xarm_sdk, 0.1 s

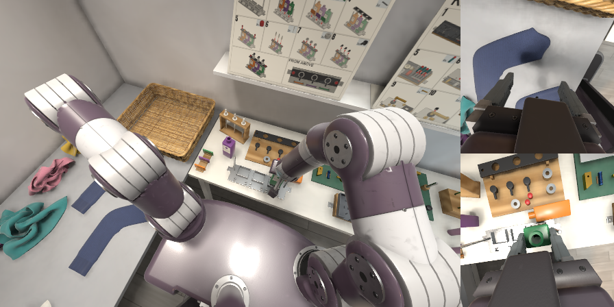R 370 -48 152, 40 -1 -92, 0 -100 1, 49. L 173 529 123, 0 0 -100, 0 -100 0, 94. Base. Camera 4 27 824, 47 18 -86, 36 -93 0
right.set_servo_cartesian([370.1, -48.5, 151.6, 179.4, -23.6, 0.5])
right.set_gripper_position(441)
left.set_servo_cartesian([173.3, 529.0, 123.5, 179.9, 0.1, 0.0])
left.set_gripper_position(850)
base.move(0.0, 0.0, 0.0)

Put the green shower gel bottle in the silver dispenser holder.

right.set_servo_cartesian([369.8, -47.9, 147.7, 179.7, -23.8, 0.4])
right.set_gripper_position(344)
left.set_servo_cartesian([173.4, 528.7, 123.6, 179.9, 0.1, 0.0])
base.move(0.1, 0.2, 0.0)
